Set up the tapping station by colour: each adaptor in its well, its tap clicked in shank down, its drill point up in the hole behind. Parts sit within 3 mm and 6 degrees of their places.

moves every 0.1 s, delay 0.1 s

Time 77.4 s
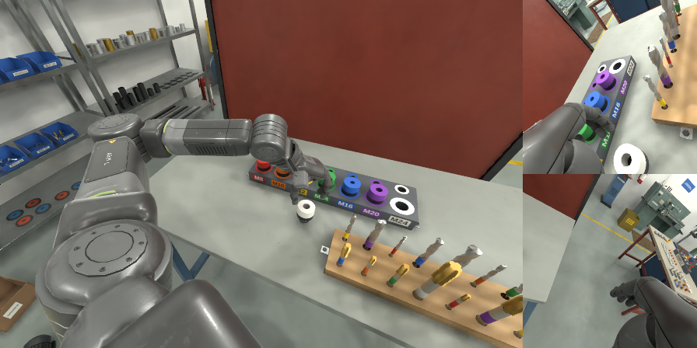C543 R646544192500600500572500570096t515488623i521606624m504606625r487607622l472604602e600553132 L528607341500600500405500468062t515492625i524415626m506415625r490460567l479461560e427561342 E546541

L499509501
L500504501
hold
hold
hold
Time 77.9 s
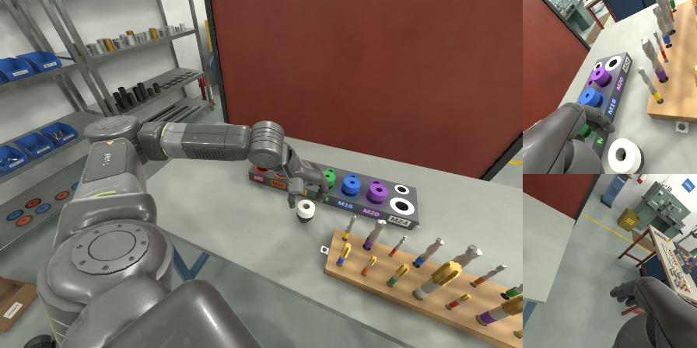C543 R646545192500600500572500570096t515488623i521606624m504606625r487607622l472604602e600553132 L528609341500600500405500468062t515492625i524415626m506415625r490460567l479461560e426561342 E546541

hold
L502501502
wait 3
L500503500499501500500
L501508500
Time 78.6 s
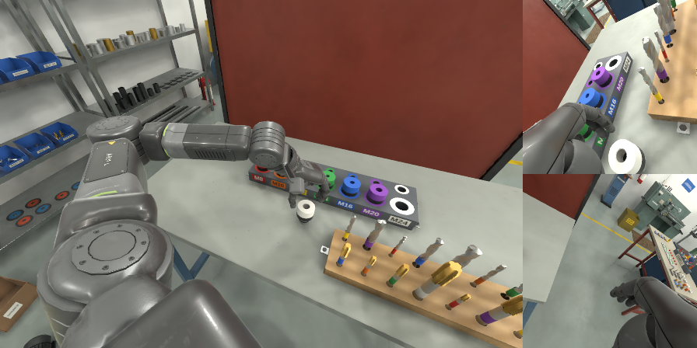C543 R646545192500600500572500570096t515488623i521606624m504606625r487607622l472604602e600553132 L528610342500600500405500468062t515492625i524415626m506415625r490460567l479461560e427562342 E546541

L501516501
L501520501t500498500i500502500m500503500
L500519501t500496500i500504500m500505500
L500514501t500496500i500504500
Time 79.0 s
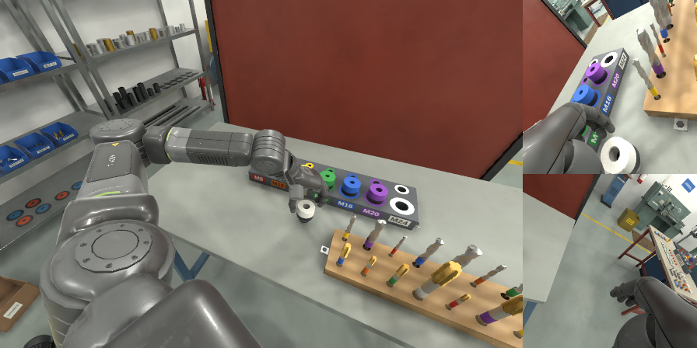C543 R646545192500600500572500570096t515488623i521606624m504606625r487607622l472604602e600553132 L529617341500600499405500469058t515490625i524417626m506417625r490460567l479461560e427563342 E546541

Lt500496500i500505500m500505500
L500502501t500496500i500505500m500505500
Lt500496500i500505500m500505500
Lt500496500i500505500m500505500
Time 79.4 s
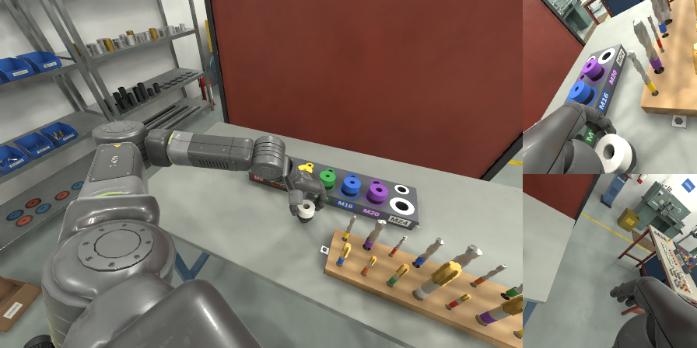C543 R646545192500600500572500570096t515488623i521606624m504606625r487607622l472604602e600553132 L529618342500600500405500469047t515485625i523423626m506423625r490460567l479461560e427564342 E546541

Lt500496500i500505500m500505500
Lt500496500i500501500m501500500
Lt500495499i500503499m500502499r500500499
Lt501484497i499508498m500507498r500500497l500500498
Lt502474494i499514497m499513496l501500497
L500496500t502472493i498515497m500514496r500500497
L500491500t502471493i498516497m500515496r500500497l501499497
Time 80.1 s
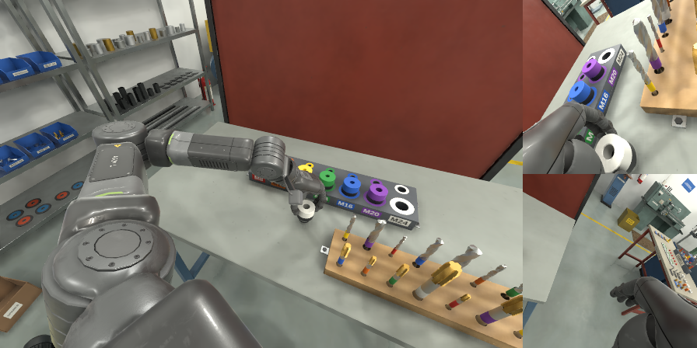C543 R646545192500600500572500570096t515488623i521606624m504606625r487607622l472604602e600553132 L529618342500600500405500469040t516482624i524426625m506426625r490460564l479461557e427564342 E546541

L503480501r500500497
L509468502t502471492r500500497l500500498
L521463502500499500500r500500497l500500498
L537467502500497500500
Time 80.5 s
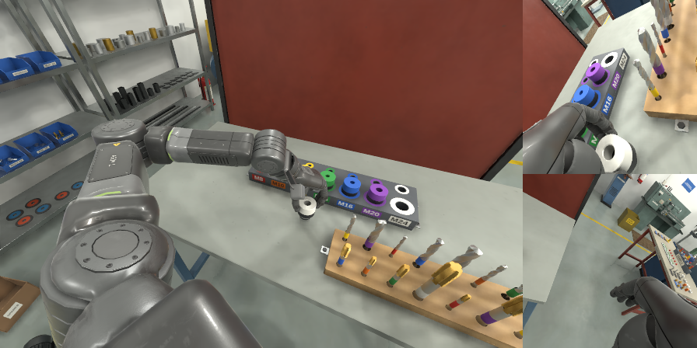C543 R646544192500600500572500570096t515488623i521606624m504606625r487607622l472604602e600553131 L530611342500600500405500469040t516482625i524427626m506427625r490460560l479460555e430563344 E546541

L551473502500496500500r500499497l500499498e556503519
L558478503500496500500e563503517
L560480503500497500500e566501512
L560480503500496500500r500499499l500499498e565499508
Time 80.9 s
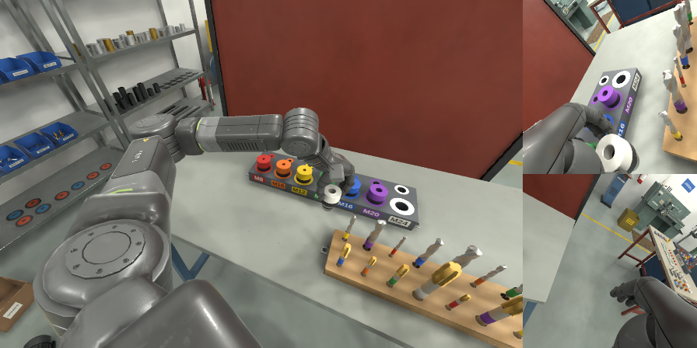C543 R646545192500600500572500570096t515488623i521606624m504606625r487607622l472604602e600553131 L549602343500600499407499464040t516482625i524427626m506427626r490459557l478459552e453565350 E546541

L560479503501496500500e565496503
L558479503501496499500e561492499
L558479503500496499500r499499499
L558480503500496499500
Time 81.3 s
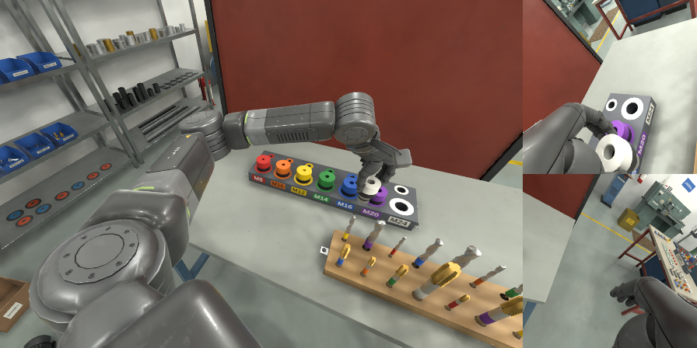C543 R646545192500600500572500570096t515488623i521606624m504606625r487607622l472604602e599553131 L572596344499600499409499460040t516482625i524427626m506427626r490458556l478458551e477562350 E546541

L555487503500496500500
L548499503501497499500
L535515503501498499500
L521528502501498499500
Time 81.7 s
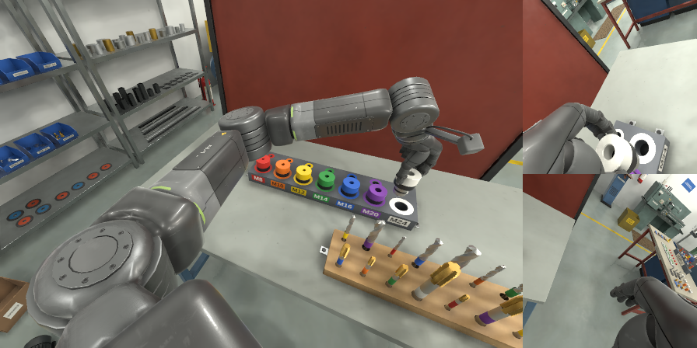C543 R646545192500600500572500570096t515488623i521606624m504606625r487607622l472604602e599553132 L593593345499600499411499455040t516482625i524427626m506427626r490458556l478458551e495561345 E546541

L509531501
L502525501
L499513501
L498504500
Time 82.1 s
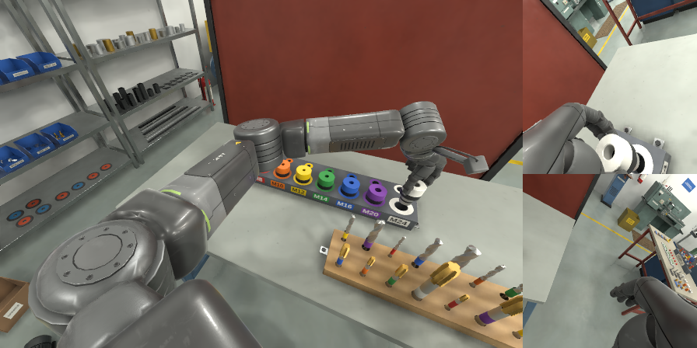C543 R646545192500600500572500570096t515488623i521606624m504606625r487607622l472604602e599553131 L597604345499600499411499454040t516482625i524427626m506427626r490458556l478458551e497567343 E546541

hold
hold
hold
L499497500
L499498500e500497500
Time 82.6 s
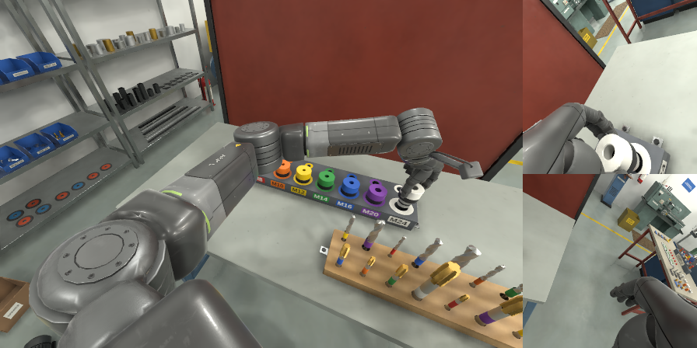C543 R646545192500600500572500570096t515488623i521606624m504606625r487607622l472604602e599553131 L597605345500600500411500454040t516482625i524427626m506427626r490458556l478458551e497567343 E546541

L498500500e500498500
L498502501e499500500
L498505501e499503500
L498508500e499504500
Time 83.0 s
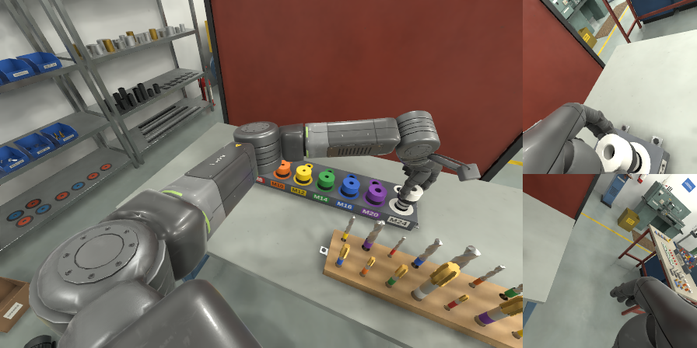C543 R646545192500600500572500570096t515488623i521606624m504606625r487607622l472604602e599553131 L597607346500600500411500454040t516482625i524427626m506427626r490458556l478458551e497567343 E546541

L498512500e499507499
L499515500e499508498
L499515500e500508498
L499512500501500499500e500506499
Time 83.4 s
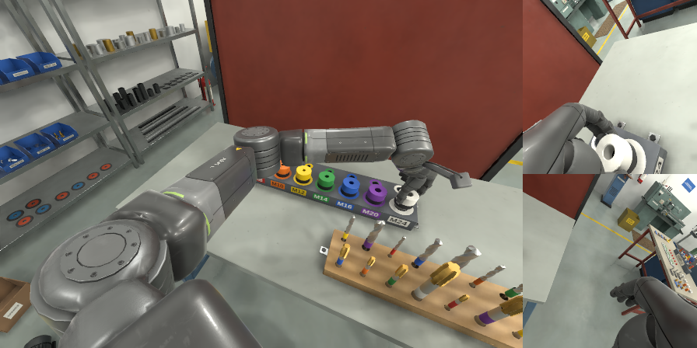C543 R646545192500600500572500570096t515488623i521606624m504606625r487607622l472604602e599553131 L597614346500600500411500454040t516482625i524427626m506427626r490458556l478458551e496570343 E546541

L498506500e500503500
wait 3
L499499500t501485498i499508499m500507498
Lt500499500i500500501m500501500
Lt500501500i500499500m500499500
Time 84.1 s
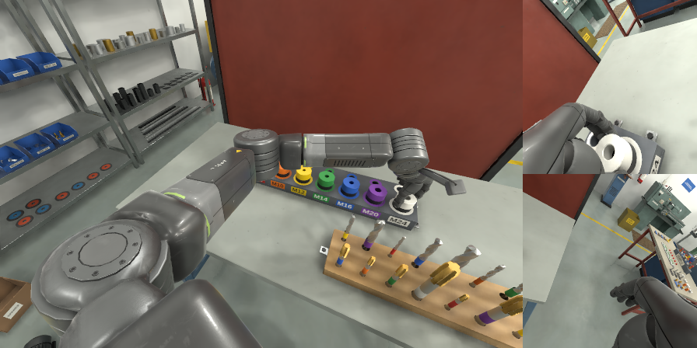C543 R646545192500600500572500570096t515488623i521606624m504606625r487607622l472604602e599553132 L597615346501600501411501454043t516484625i524426626m506426626r490458556l478458551e496571343 E546541

L498498500t500501500i500498500m500498500
L498495500t500501500i500498500m500498500
L498490500t500502500i500497500m500497500
L499481500t500506499i500493499m500493499r500500503l500501503
L499475500t500504499i500494499r500501503
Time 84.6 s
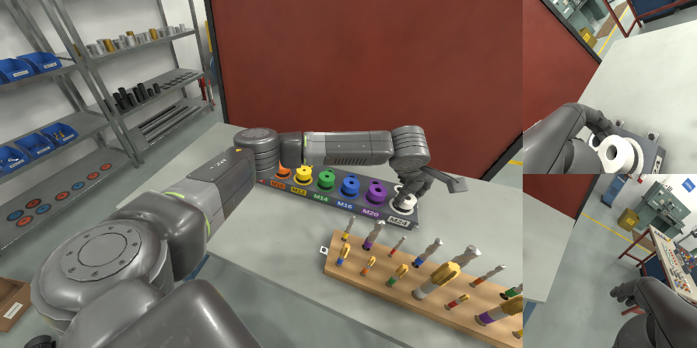C543 R646545192500600500572500570096t515488623i521606624m504606625r487607622l472604602e599553132 L597612346500600501411501454050t516487625i524421626m506422626r490458557l478458551e496570343 E546541

L499477500m500496500r500502507l501502506
L499484500i500499500l501501503
L499491500r500500504l501502503
Lm500501500r500500502l501501503
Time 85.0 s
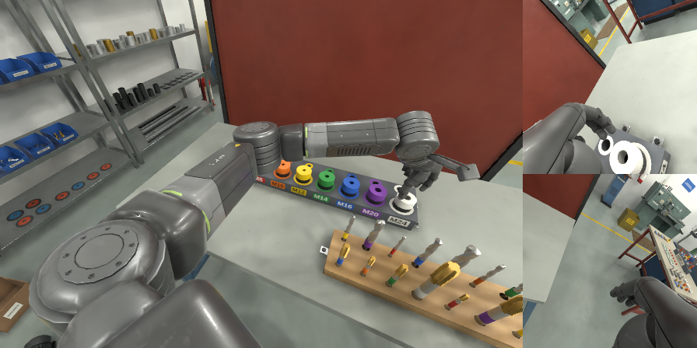C543 R646545192500600500572500570096t515488623i521606624m504606625r487607622l472604602e599553132 L597606346500600501411501454056t516489624i524418625m506417626r490460563l478461556e497567344 E546541

Li500501500r500500502
Lt499499501r500500502
Ll500500501
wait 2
L497499500
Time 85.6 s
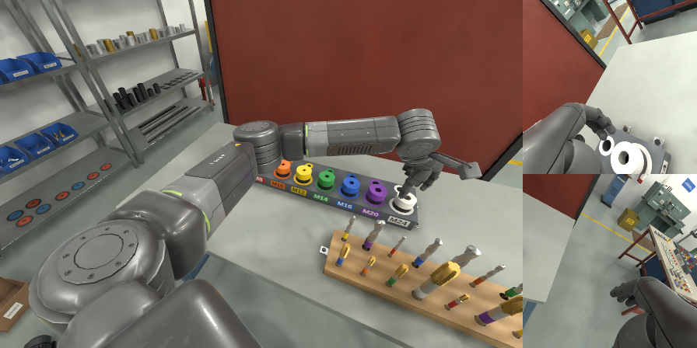C543 R646545192500600500572500570096t515488623i521606624m504606625r487607622l472604602e599553132 L597605346500600501411501454055t515488625i524418625m506418626r490460566l479461559e497567344 E546541

hold
hold
L499499500
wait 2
E492501
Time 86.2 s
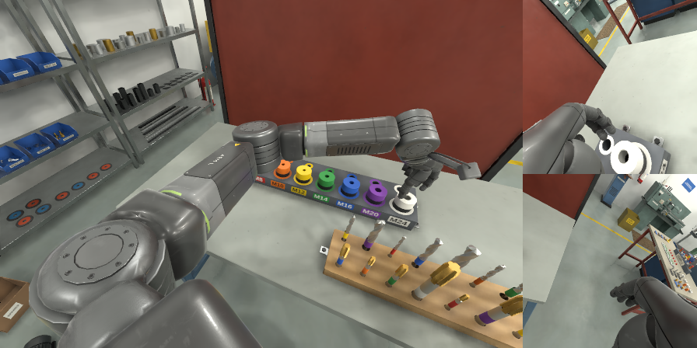C543 R646545192500600500572500570096t515488623i521606624m504606625r487607622l472604602e599553132 L597605346500600501411501454054t515488625i524418625m506418626r490460566l479461559e497567344 E546541

E468505
E434510
E403515
E387517
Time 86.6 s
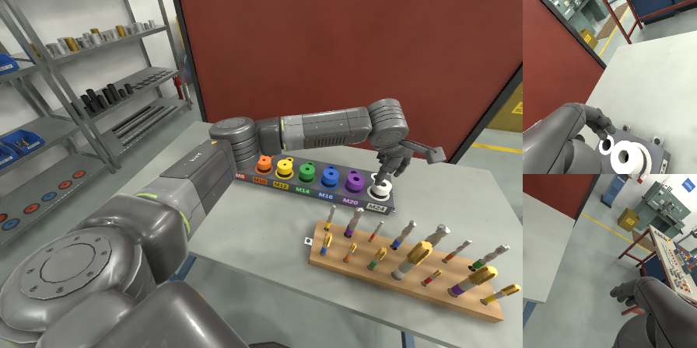C545 R650544222500600500556500583096t515488623i521606624m504606625r487607622l472604602e617552154 L571605363500600501422501437054t515488625i524418625m506418626r490460566l479461559e473566341 E534543

E392516
E417512
hold
hold
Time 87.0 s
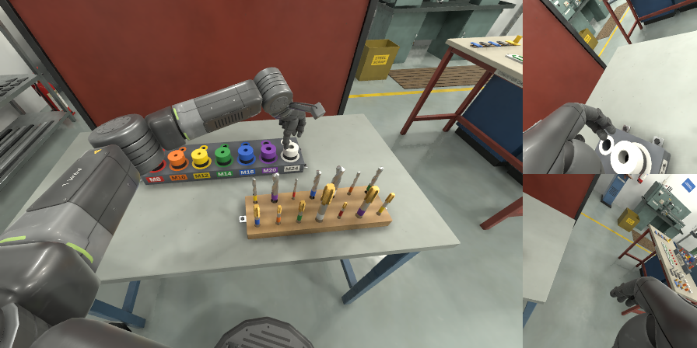C548 R642543279500600500521500598096t515488623i521606624m504606625r487607622l472604602e636551203 L516603380500600501451501413054t515488625i524418625m506418626r490460566l479461559e433565323 E512546

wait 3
L499499499
hold
Lt500501500i499499500
Lt500505500i498493501m500509497
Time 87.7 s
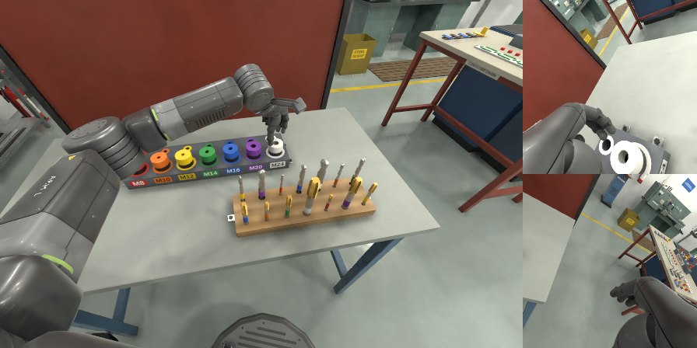C549 R640543283500600500518500598096t515488623i521606624m504606625r487607622l472604602e637551207 L512603380500600501454501411055t515488625i524418625m506418626r490460566l479461559e431564321 E511546

Lt500514501i495485501m499526482
Lt501520499i494480499m499534463
Lt501518497i494484497m500526459
Lm501511470
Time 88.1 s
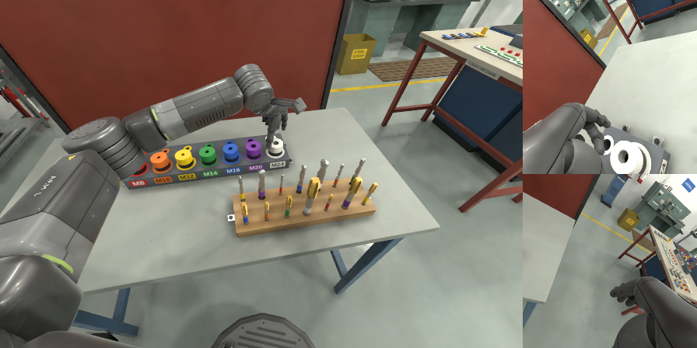C549 R640543283500600500518500598096t515488623i521606624m504606625r487607622l472604602e637551207 L512603380500600501454501411066t515507624i517397625m505454590r490460566l479461559e431564321 E511546

Lt500505499i498497499m501503486
Lm501501494
hold
hold
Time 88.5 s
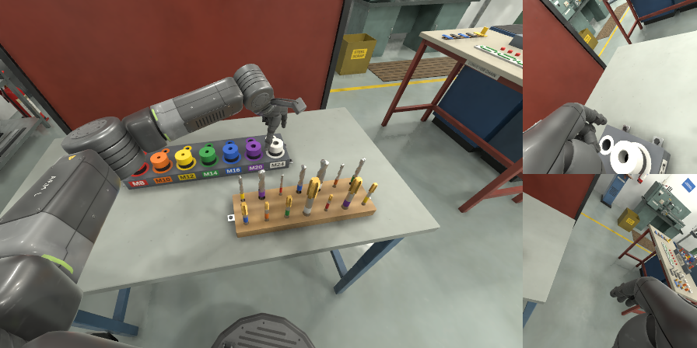C549 R640543283500600500518500598096t515488623i521606624m504606625r487607622l472604602e637551207 L512603380500600501454501411071t515512623i515394624m506457575r490460566l479461559e431564321 E511546

L501497495t500491501i500505501
L503495488t500489501i500510501
L506490476t500488501i500512501
L509486465t500490498i500510499
L513481455501500499500t500489491i500511490e498492501
